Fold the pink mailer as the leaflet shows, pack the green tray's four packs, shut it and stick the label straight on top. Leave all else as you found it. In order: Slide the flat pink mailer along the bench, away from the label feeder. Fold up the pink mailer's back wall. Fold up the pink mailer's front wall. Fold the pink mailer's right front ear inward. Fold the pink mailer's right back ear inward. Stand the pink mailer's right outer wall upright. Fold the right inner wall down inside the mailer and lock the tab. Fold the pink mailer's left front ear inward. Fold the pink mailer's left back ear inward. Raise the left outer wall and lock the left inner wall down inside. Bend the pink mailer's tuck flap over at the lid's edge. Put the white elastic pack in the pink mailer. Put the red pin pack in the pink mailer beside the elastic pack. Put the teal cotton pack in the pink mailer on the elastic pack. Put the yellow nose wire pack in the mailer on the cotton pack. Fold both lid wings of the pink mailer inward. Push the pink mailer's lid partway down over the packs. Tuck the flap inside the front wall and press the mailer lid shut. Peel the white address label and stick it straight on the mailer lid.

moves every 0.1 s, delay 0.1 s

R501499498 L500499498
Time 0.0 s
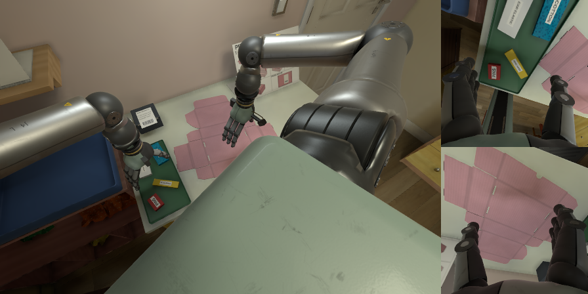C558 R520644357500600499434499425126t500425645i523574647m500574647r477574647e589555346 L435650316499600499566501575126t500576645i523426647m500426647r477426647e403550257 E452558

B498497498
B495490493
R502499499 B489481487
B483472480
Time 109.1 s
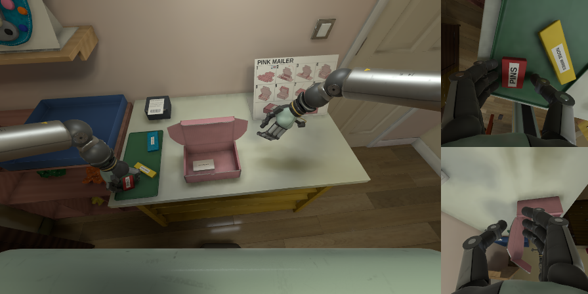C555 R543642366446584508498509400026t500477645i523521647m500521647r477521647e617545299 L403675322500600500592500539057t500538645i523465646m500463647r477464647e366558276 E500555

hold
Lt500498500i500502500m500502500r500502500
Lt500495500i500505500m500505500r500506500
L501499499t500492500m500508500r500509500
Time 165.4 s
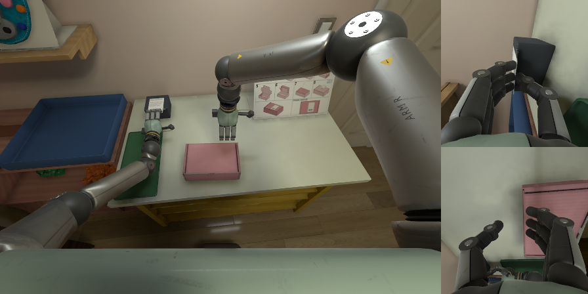C555 R505647368500600509504509400040t500471645i523528647m500528647r477528647e557537320 L418660408486507599501600493000t500509644i523495646m500494646r477495647e403617277 E500555

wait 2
L501493498
L501486498e491493502
L500481498
L500476498m500504498r500504498
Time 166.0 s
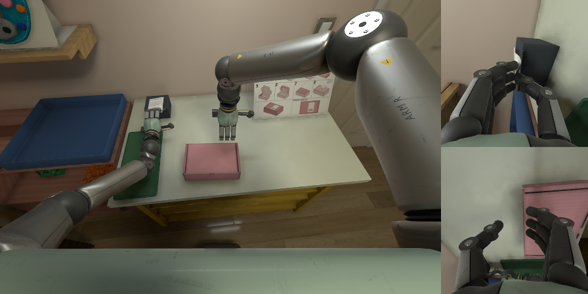C555 R505647368500600509504509400040t500471645i523528647m500528647r477528647e557537320 L418656408486507599501600493000t500508643i523498645m500494646r477498646e400615276 E500555

L501471499r500501499
L502466499
L504465496m500506498
L509468490
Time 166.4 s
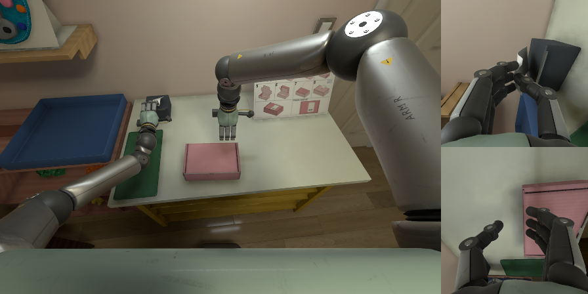C555 R506647368500600509504509400040t500471645i523528647m500528647r477528647e557537320 L419642407486507599501600493000t500507643i523498645m500493646r477498645e392611275 E500555

L522481477500501500500e491497493
L533493465501502500500e497503491
L537499460
L539500459501501501500t500494498m500507497r500501500
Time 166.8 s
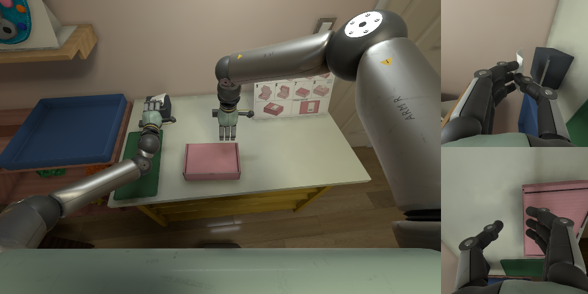C555 R506647368500600509504509400040t500471645i523528647m500528647r477528647e557537320 L431638394488507599501600493000t500507643i523498645m500493647r477498645e390612270 E500555

L539499460
L538499461501501500500
L539500460500502500500
L537500461e516515492
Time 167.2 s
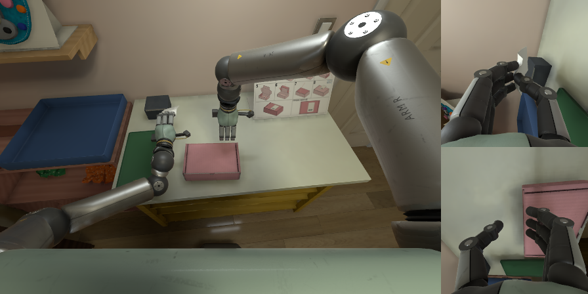C555 R505647368500600509504509400040t500471645i523528647m500528647r477528647e557537320 L448638377490507599501600493000t500507644i523498645m500493647r477498646e395618265 E500555

L539500460501502500500e520517490
L538500460e525524479
L538501460501501500500i500501499m500508496r500502499e532529466
L538500459e536529458
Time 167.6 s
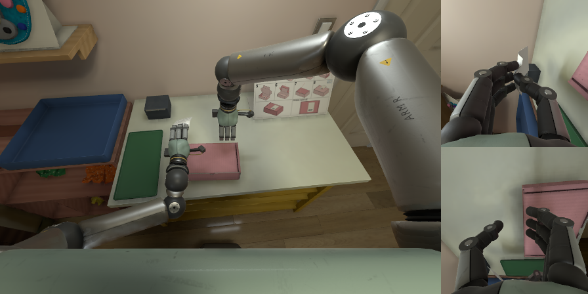C555 R505647368500600508504508400040t500471645i523528647m500528647r477528647e557537320 L463638362493506600501600494000t500507644i523498645m500493647r477498646e401625259 E500555

L537499460501501501500e536523457
L538500460e537519456
L537500461501501500500e534513462
L536502463500502500500e532509465
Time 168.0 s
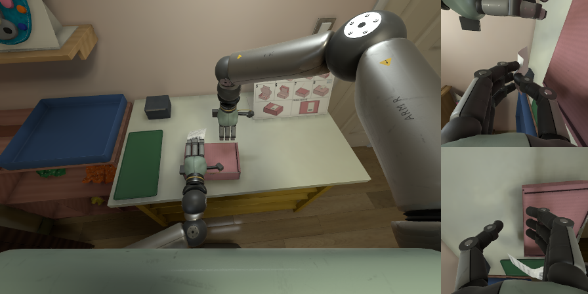C555 R505647368500600509504509400040t500471645i523528647m500528647r477528647e557537320 L479639345494506600500600494000t500507644i523499644m500493646r477498646e417636241 E500555

L533508469498502500500e531506468
L529515478496501500500
L523520488494500500500
L515523497492500499500
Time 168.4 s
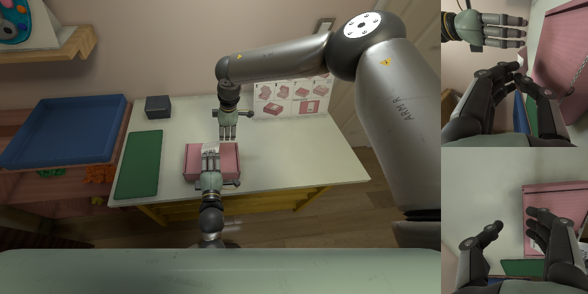C555 R505647368500600509504509400040t500471645i523528647m500528647r477528647e557537321 L494645334496511599500599489000t500507644i523499644m500493646r477498646e433639227 E500555

L507520500490500499500
L502514499490500500500
L500506498493500500500
hold
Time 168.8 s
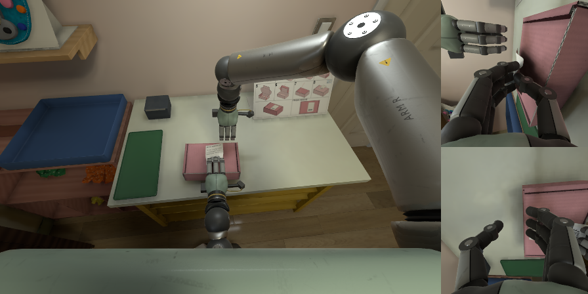C555 R505647368500600509504509400040t500471645i523528647m500528647r477528647e557537320 L496651333496523597501597477000t500507644i523499644m500493646r477498646e436639226 E500555

hold
hold
hold
Lm500509496r500501500
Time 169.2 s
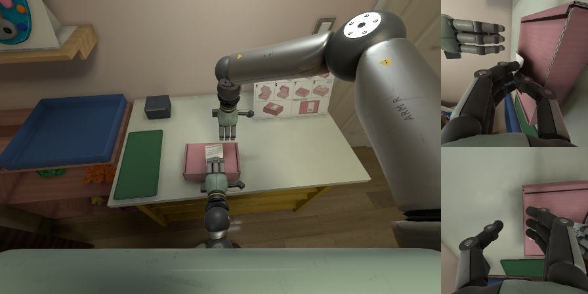C555 R505647368500600509504509400040t500471645i523528647m500528647r477528647e557537320 L496651333496525597501597475000t500507644i523499644m500493646r477498646e436639226 E500555

L499500500
L499500501
hold
hold
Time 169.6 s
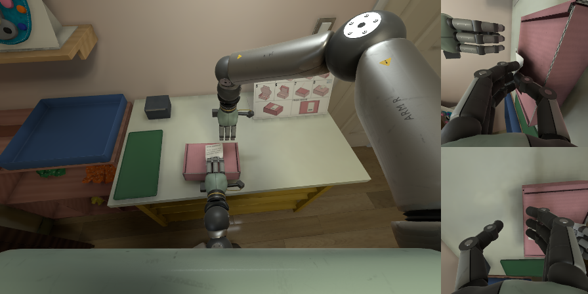C555 R505647368500600509504509400040t500471645i523528647m500528647r477528647e557537320 L495652334496525597501597476000t500507644i523499644m500493646r477498646e436639226 E500555

hold
L502498497500502504500
L505498496500503507500
L505499497500503507500
L505501498500502506500
